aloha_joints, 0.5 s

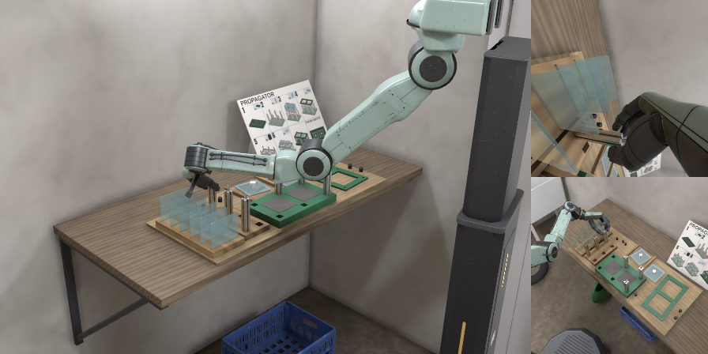R joints -21 40 53 -55 -82 22, 752 46 1000, -18 -68 -71, 97 -26 1, 28, tips 19 33 149, 31 80 150, 8 80 150, -14 49 79. Torso joints 770. Base. Camera -383 1640 1913, 46 -79 -41, -86 -50 0
[-0.359, 0.690, 0.930, -0.961, -1.433, 0.392, 0.24, 0.019, 0.033, 0.149, 0.031, 0.080, 0.150, 0.008, 0.080, 0.150, -0.014, 0.049, 0.079, 0.770, 0.000, 0.000, 0.000]

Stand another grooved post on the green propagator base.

[-0.356, 0.698, 0.908, -0.952, -1.427, 0.395, 0.22, 0.019, 0.034, 0.149, 0.030, 0.076, 0.150, 0.008, 0.078, 0.150, -0.014, 0.049, 0.079, 0.770, 0.000, 0.000, 0.000]
